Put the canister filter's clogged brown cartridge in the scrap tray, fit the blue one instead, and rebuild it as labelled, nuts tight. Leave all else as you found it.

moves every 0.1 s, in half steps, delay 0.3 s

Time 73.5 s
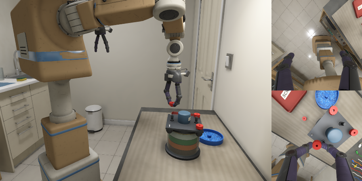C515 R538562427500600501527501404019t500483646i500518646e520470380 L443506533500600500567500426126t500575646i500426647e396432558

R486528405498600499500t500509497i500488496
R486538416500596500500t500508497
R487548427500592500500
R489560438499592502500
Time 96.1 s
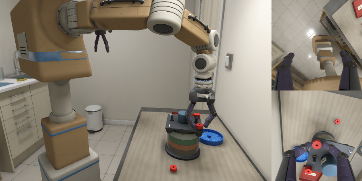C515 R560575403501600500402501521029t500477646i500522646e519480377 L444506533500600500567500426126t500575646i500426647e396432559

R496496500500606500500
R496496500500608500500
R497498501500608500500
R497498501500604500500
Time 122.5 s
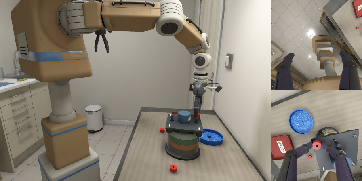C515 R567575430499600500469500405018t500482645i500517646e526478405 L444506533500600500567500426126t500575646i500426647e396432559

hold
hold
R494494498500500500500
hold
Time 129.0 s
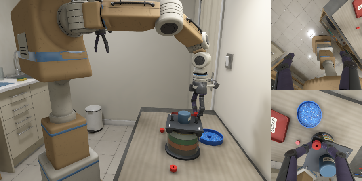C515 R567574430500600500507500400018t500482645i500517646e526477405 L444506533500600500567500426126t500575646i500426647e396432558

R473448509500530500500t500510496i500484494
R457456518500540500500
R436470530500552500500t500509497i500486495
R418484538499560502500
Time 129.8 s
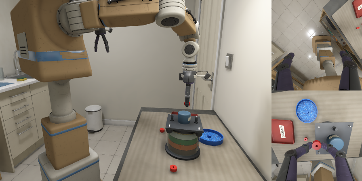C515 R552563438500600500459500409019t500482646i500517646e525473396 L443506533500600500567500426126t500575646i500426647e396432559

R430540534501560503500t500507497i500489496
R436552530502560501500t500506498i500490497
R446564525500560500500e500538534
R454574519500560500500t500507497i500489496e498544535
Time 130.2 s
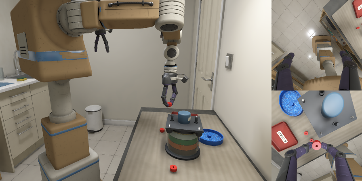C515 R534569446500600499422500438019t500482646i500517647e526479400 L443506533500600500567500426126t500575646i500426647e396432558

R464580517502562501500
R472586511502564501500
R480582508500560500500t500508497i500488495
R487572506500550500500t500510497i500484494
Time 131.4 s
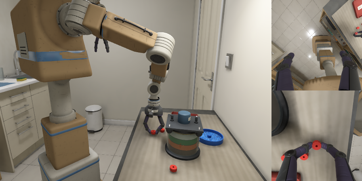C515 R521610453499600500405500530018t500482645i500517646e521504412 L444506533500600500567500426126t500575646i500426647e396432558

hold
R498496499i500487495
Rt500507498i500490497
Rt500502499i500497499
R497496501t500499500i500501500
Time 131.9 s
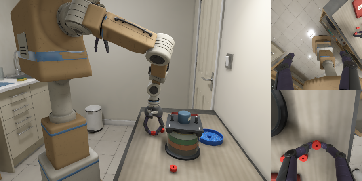C515 R521610453500600500405500530019t500482646i500517646e521504412 L444506533500600500567500426126t500575646i500426647e396432558

Rt500497500i500503500
R497492501t500495500i500505500
R496474499500506500500t500482500i500518500
R496452499500514500500t500483500i500519500
R496426499500532500500i500514500e514462486
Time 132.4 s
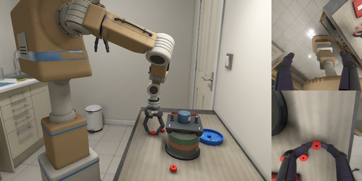C515 R521609453500600500405500530025t500478646i500520647e521504412 L444506533500600500567500426126t500575646i500426647e396432558

R498408499499548502500
R499398497499554502500
R500398496497556501500
R506404489497554501500e511444487
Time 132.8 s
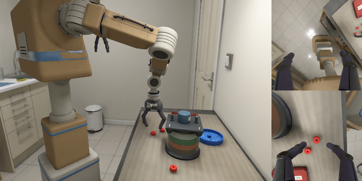C515 R521595453500600501414499550059t500462646i500537647e523496407 L444506533500600500567500426126t500575646i500426647e396432558

R513414483497550501500e509436486
R521422472499548502500e505436474
R527434463500546500500e502442467
R534446453498546499500e497448461
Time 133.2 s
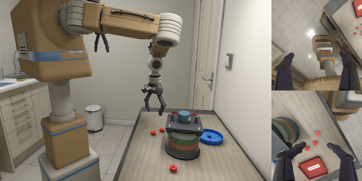C515 R523575451500600501440500580060t500461646i500538647e525484403 L444506533500600500567500426126t500575646i500426647e396432558

R544456446497548501500e493458457
R549470442499548502500e490474453
R553480438500548500500e488486453
R550488440498544499500
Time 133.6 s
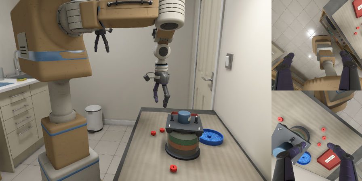C515 R531564441500600501471499596060t500461646i500538647e524473393 L444506533500600500567500426126t500575646i500426647e396433558

R546492445498542499500
R539494453498536499500
R532498461499530497500
R525502467501522498500
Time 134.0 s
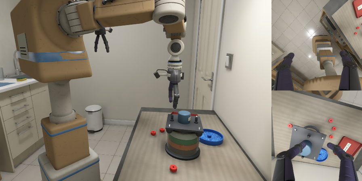C515 R542561428500600501505499600060t500461646i500538647e522472383 L444506533500600500567500426126t500575646i500426647e396433558

R520504475500514500500
R512506485498508499500
R505506493
R499502497
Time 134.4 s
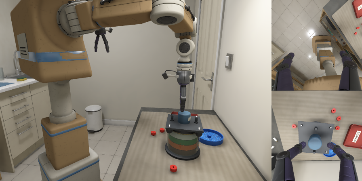C515 R549562421500600501523499597060t500461646i500538647e520473380 L443506533500600500567500426126t500575646i500426647e396433558

hold
hold
hold
hold
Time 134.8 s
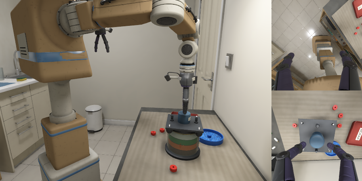C515 R550563420500600500524500597060t500461646i500538647e520474380 L443506533500600500567500426126t500575646i500426647e396433558

R497514501
R497532501
R497538501
R496536500
R496530500
R496520500t500505501i500495500
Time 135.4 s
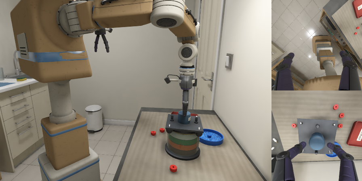C515 R550568420500600500524500597060t500461646i500538647e521476382 L444506533500600500567500426126t500575646i500426647e396433558

R496508500
R498500499t500505500i500495500
Rt500506500i500495500
Rt500506500i500494500
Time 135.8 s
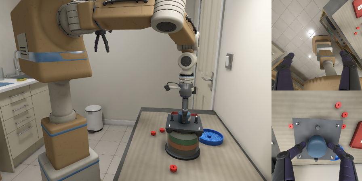C515 R550575420500600500524500597056t500464646i500536647e522478383 L444506533500600500567500426126t500575646i500426647e396433558

Rt500501499i500498499
Rt500508497i500486496
R496496500t500517495i500474492
Rt500523493i500467488
hold
Rt500523493i500467488
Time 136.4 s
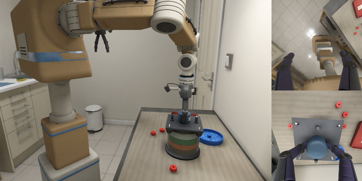C515 R550575420500600500524500597046t500469646i500531646e522478383 L444506533500600500567500426126t500575646i500426647e396433558

hold
R497488501
R497478501
R496466500
R495462496e500480496
R498458489
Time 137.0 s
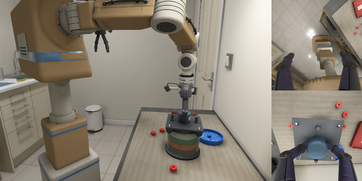C515 R550573420500600500524500597045t500470646i500531646e521477382 L444506533500600500567500426126t500575646i500426647e396433558

R501462475500498500500
R506474449
R511484423500498500500
R515490407500498500500
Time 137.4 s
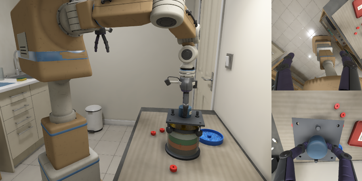C515 R550566417500600500523500597045t500470646i500531646e520474379 L444506533500600500567500426126t500575646i500426647e396432559

R517494397500496500500
R515496397
R513500400499498497500
R513512413499498497500
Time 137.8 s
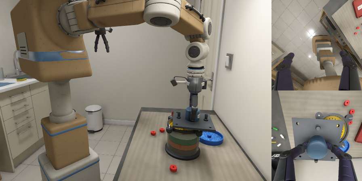C515 R554565398500600501521499598045t500470646i500531646e514475368 L444506533500600500567500426126t500575646i500426647e396432559

R509528429498496499500
R506552449
R503572469498498499500
R500586487501496498500
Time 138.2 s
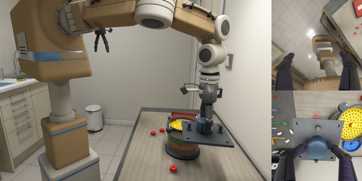C515 R557569379500600501519499598045t500470646i500531646e510477363 L443506533500600500567500426126t500575646i500426647e396433559

R497594497501496498500
R495588502
R494580504
R494564504501498498500
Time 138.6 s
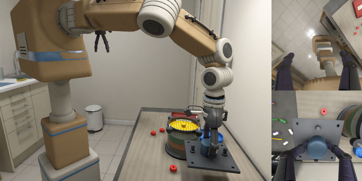C515 R558587375500600501517499599045t500470646i500531646e514483369 L444506533500600500567500426126t500575646i500426647e396433559

R495550502
R495534502
R496520500
R496508500
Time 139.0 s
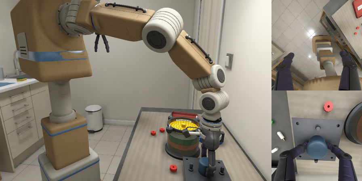C515 R558603375500600501515499599045t500470646i500531646e517492377 L444506533500600500567500426126t500575646i500426647e396433559

hold
hold
R496494499500500500500
hold
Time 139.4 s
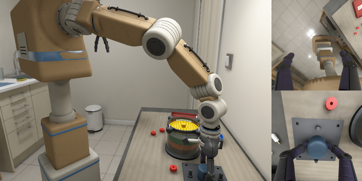C515 R558607375500600501515499599045t500470646i500531646e517495378 L443506533500600500567500426126t500575646i500426647e396432559

hold
R497496501t500517495i500474492
Rt500506499i500491499
Rt500499500i500501500
R496492500t500497500i500503500
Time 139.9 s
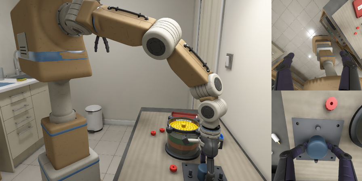C515 R558607375500600500515500599045t500470646i500531646e517495379 L444506533500600500567500426126t500575646i500426647e396432559

R496472500t500495500i500505500
R496444500t500493500i500506500
R495418502t500495500i500504500
R496404505500502500500i500502500
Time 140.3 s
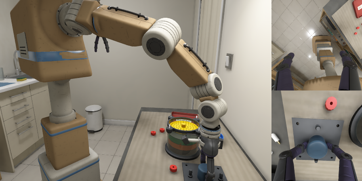C515 R558606375500600500515500599051t500467646i500534647e517494377 L444506533500600500567500426126t500575646i500426647e396433559

R493400512500504500500
R492406521499504502500t500506500i500494500
R492418533499504502500t500512500i500488500
R490428545t500512500i500488500
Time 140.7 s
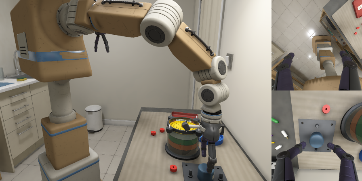C515 R558589376501600501517499599060t500461646i500538647e513482368 L443506533500600500567500426126t500575646i500426647e396433559

R486446555499502502500t500501500i500498500
R485460563499504502500t500506499i500490498
R483474575t500504500i500495500
R480486582500504500500t500508498i500489497
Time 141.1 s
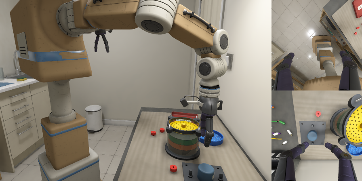C515 R556573383501600500519499598039t500472646i500528647e512478365 L444506533499600500567500426126t500575646i500426647e396433559

R480494589t500502501i500499501
R481500585502504501500t500507498i500490497
R483504575t500499501i500503501
R484506560500502500500
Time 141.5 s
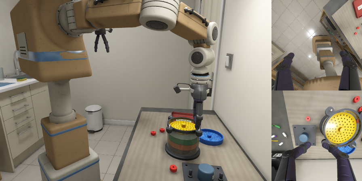C515 R553569400501600500521500598026t500477645i500520645e516477370 L444506533500600500567500426126t500575646i500426647e396433559

R488508549i500506502
R490508539
R491508524502500501500
R493508512
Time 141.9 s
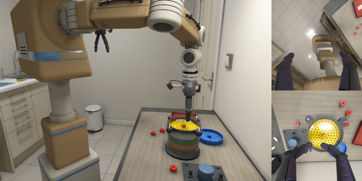C515 R551571415501600500523500597027t500478646i500521646e520478379 L444506533500600500567500426126t500575646i500426647e396432559

R496504505
Re507492511
hold
hold
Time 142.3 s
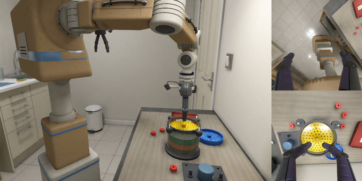C515 R550573420500600500523500597029t500477646i500523647e521479381 L444506533500600500567500426126t500575646i500426647e396432558

hold
R498518499
R498540499500502500500
R498544499
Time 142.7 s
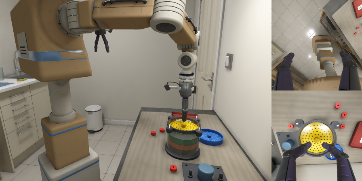C515 R550573420500600501523499597029t500477646i500523647e521478382 L444506533500600500567500426126t500575646i500426647e396432559

R498532499t500505500i500495500
R496514500
R496502499t500505500i500495500
R496498499t500505500i500495500
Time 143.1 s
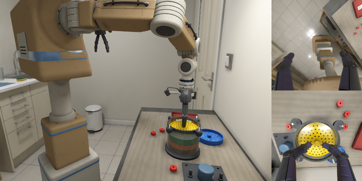C515 R550581420500600500524500597029t500477646i500523647e522482384 L444506533500600500567500426126t500575646i500426647e396432559

Rt500505500i500495500
Rt500505500i500495500
Rt500501500i500499500
Rt500504498i500493497
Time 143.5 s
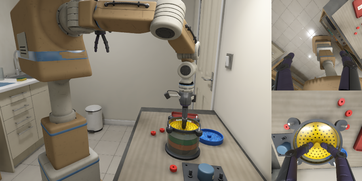C515 R550582420500600500524500597017t500484646i500517647e522482384 L443506533500600500567500426126t500575646i500426647e396432559

Rt500508497i500487495
R496494500t500511496i500483493
R496474500t500510496
R494450498t500509497i500486495
R484434492t500505498i500491497
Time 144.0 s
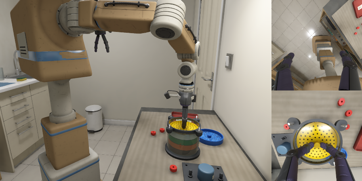C515 R550582420500600500524500597013t500486646i500515646e522482384 L444506533500600500567500426126t500575646i500426647e396432558

R470428483i500492497
R448438468t500506498i500490497
R429454457t500508497i500489496
R415472447i500487495
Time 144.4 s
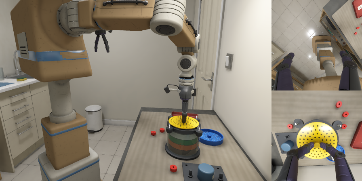C515 R548572419500600501524499597013t500486646i500515646e520477378 L444506533500600500567500426126t500575646i500426647e396432559

R409486445t500510496i500485494
R411500446t500511495i500484493
R420514451
R432530460t500509497i500487495
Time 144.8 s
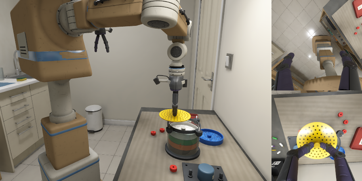C515 R533564409501600501524499597013t500486646i500515647e510477362 L443506533500600500567500426126t500575646i500426647e396432559

R442546466t500505498i500491497
R455564473i500492497e485510490
R466578481t500506498i500491497e500512504
R481588489500502500500t500508497i500489496
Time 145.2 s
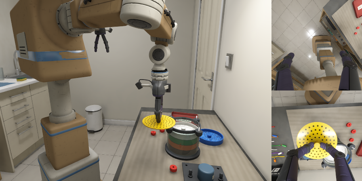C515 R518569399501600501524499597013t500486646i500515646e501478353 L443506533500600500567500426126t500575646i500426647e396432559

R489594494t500509496i500487495
R492590497t500510496i500486494
R496578499t500511496i500484494e530532541
R496568500
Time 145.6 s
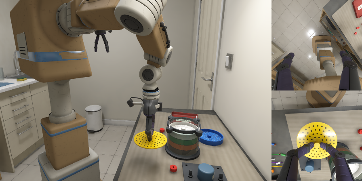C515 R512587396500600500525500597013t500485646i500515647e506481358 L443506533500600500567500426126t500575646i500426647e396433558

R496554500
R497536501
R497522501
R497510501t500508496i500486494
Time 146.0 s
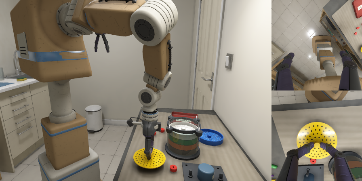C515 R511605395500600500525500597012t500486646i500515647e511488366 L444506533500600500567500426126t500575646i500426647e396433559

Rt500505498i500491497
Rt500504498i500493497
Ri500493498
Rt500504499i500494498
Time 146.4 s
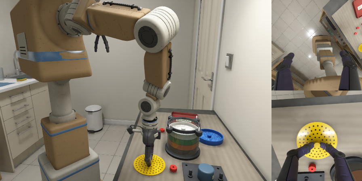C515 R512609395500600500525500597013t500486646i500515646e512490368 L443506533500600500567500426126t500575646i500426647e396433558

Rt500501500i500498500
Rt500499500i500501500
Rt500497500i500503500
R496496499t500495500i500505500
R496474500t500492500i500508500
R497446501i500506500
R503420503i500503500
R505404504t500499500
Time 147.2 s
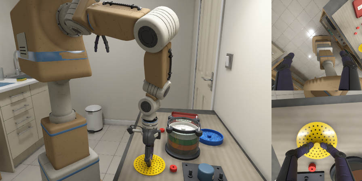C515 R511609395500600500525500597021t500481646i500519647e511489366 L444506533500600500567500426126t500575646i500426647e396433558

R510402508
R517408513
R525418518
R534430523
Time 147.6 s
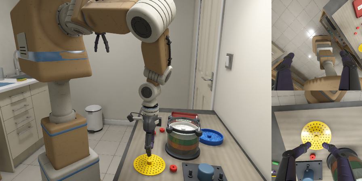C515 R513591396501600501525499597030t500476646i500523647e505481357 L443506533500600500567500426126t500575646i500426647e396433558

R543440529
R550452533
R560468539500498500500
R567482544
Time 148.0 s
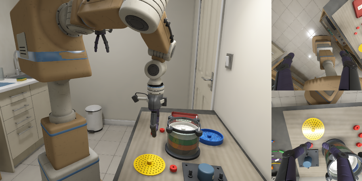C515 R519575400501600501525499597030t500476646i500523647e505478357 L444506533500600500567500426126t500575646i500426647e396433558

R570490547
R566496546
R558500539e538500559
R550502533
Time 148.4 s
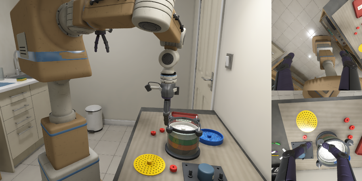C515 R533570409500600501524499597030t500476646i500523647e513479367 L444506533500600500567500426126t500575646i500426647e396433558

R541504528
R529508519
R517508513
R506508507
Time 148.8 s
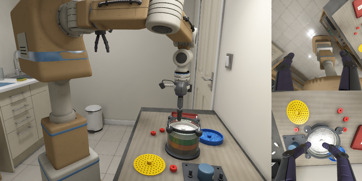C515 R546571417500600501524499597030t500476646i500523647e519480377 L444506533500600500567500426126t500575646i500426647e396432558

R501504503
hold
hold
hold
